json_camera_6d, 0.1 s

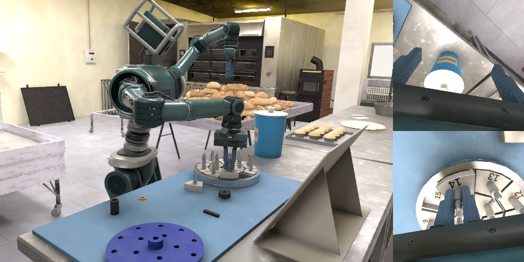R 113 120 1130, -3 98 21, -99 -6 13, 13. L 156 -268 1558, -3 98 21, 21 -20 96, 110. Base. Camera 436, 3 -98 -21
{"right": {"position": [0.113, 0.120, 1.130], "rotation": [-0.142, 0.204, -0.968, -0.989, -0.063, 0.132], "gripper": 0.013}, "left": {"position": [0.156, -0.268, 1.558], "rotation": [-0.977, -0.074, 0.202, 0.213, -0.198, 0.957], "gripper": 0.110}, "base": [0.000, 0.000, 0.000]}

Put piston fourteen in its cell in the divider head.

{"right": {"position": [0.113, 0.125, 1.132], "rotation": [-0.143, 0.205, -0.968, -0.989, -0.063, 0.132], "gripper": 0.000}, "left": {"position": [0.156, -0.268, 1.558], "rotation": [-0.977, -0.074, 0.202, 0.213, -0.198, 0.957], "gripper": 0.110}, "base": [0.000, 0.000, 0.000]}
